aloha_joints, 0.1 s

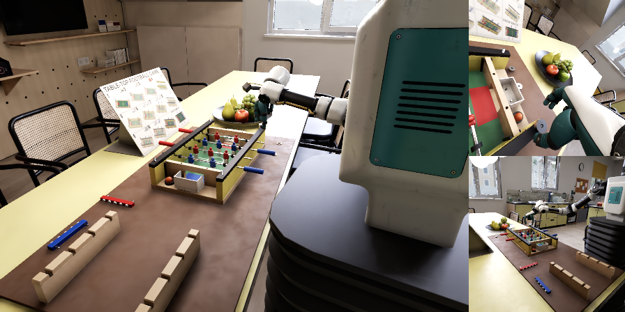R joints 13 48 86 17 -71 50, 471 -598 871, 3 -4 -100, 65 -76 5, 57, tips 15 10 125, 24 82 125, 6 83 125, -10 40 66, -21 39 60. Torso joints 335. Base. Camera 30 463 1286, 42 -79 -45, -88 -47 0
[0.223, 0.835, 1.507, 0.302, -1.235, 0.875, 0.60, 0.015, 0.010, 0.125, 0.024, 0.082, 0.125, 0.006, 0.083, 0.125, -0.010, 0.040, 0.066, -0.021, 0.039, 0.060, 0.335, 0.000, 0.000, 0.000]

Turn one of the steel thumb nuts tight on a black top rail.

[0.243, 0.818, 1.496, 0.288, -1.241, 0.862, 0.59, 0.015, 0.011, 0.125, 0.024, 0.082, 0.125, 0.006, 0.082, 0.125, -0.010, 0.040, 0.065, -0.021, 0.039, 0.059, 0.335, 0.000, 0.000, 0.000]
